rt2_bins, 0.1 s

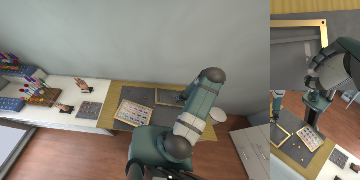R 529 -217 95, 57 34 -75, -49 -59 -64, 17, tips 16 32 123, 21 62 124, 4 65 124. Base. Camera 11 181 967, 56 6 -83, 11 -99 0

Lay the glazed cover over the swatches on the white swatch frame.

0 120 135 128 135 134 94 180 128 128 128 128 128 128 128 128 128 128 128 128
